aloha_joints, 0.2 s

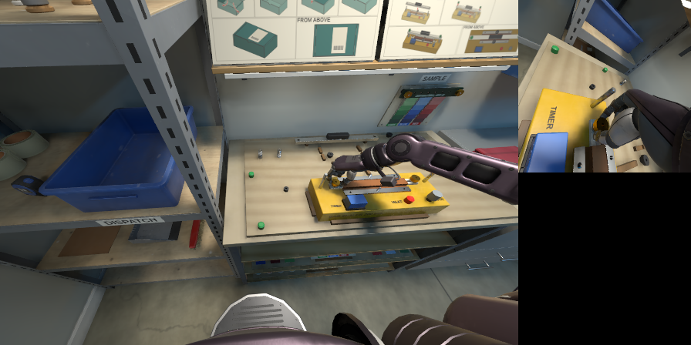R joints 104 76 -117 105 113 -45 -39, 452 -278 106, 0 -1 -100, 56 83 0, 9, tips 11 25 105, 15 56 105, 5 37 58, -8 34 52, -18 35 47. Torso joints 684. Base. Camera 129 -8 542, 66 -4 -75, -7 -100 0
[1.818, 1.327, -2.041, 1.829, 1.965, -0.787, -0.688, 0.11, 0.011, 0.025, 0.105, 0.015, 0.056, 0.105, 0.005, 0.037, 0.058, -0.008, 0.034, 0.052, -0.018, 0.035, 0.047, 0.684, 0.000, 0.000, 0.000]

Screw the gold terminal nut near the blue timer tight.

[1.819, 1.328, -2.042, 1.830, 1.963, -0.787, -0.686, 0.10, 0.014, 0.023, 0.105, 0.012, 0.059, 0.105, 0.005, 0.037, 0.057, -0.008, 0.034, 0.052, -0.018, 0.035, 0.047, 0.684, 0.000, 0.000, 0.000]
